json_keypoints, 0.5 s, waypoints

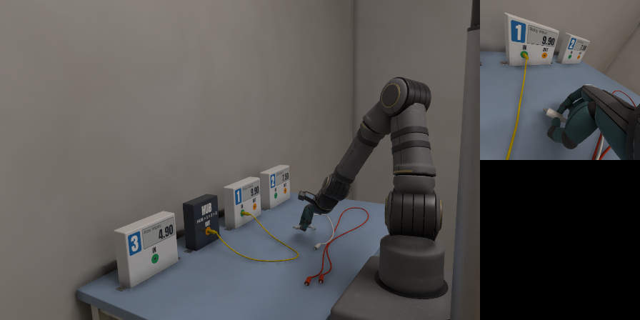R 421 -205 39, 38 21 -90, 49 -87 0, 3, tips 15 27 90, 16 47 92, 5 38 53. Base. Camera -89 860 489, 56 -81 -18, -83 -56 -5
{"arm": {"points": [376.1, -230.2, 147.3, 415.7, -194.9, 39.0, 426.9, -214.9, 39.0], "thumb": [15.3, 27.0, 90.4], "index": [15.7, 47.1, 92.2], "middle": [5.2, 38.0, 52.8]}, "base": [0.0, 0.0, 0.000]}

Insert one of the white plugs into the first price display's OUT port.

{"arm": {"points": [469.6, -272.0, 177.8, 516.3, -250.0, 69.0, 521.3, -269.3, 69.0], "thumb": [15.8, 32.4, 88.0], "index": [16.4, 42.3, 89.0], "middle": [5.2, 37.0, 54.9]}, "base": [-0.1, 0.1, 0.000]}
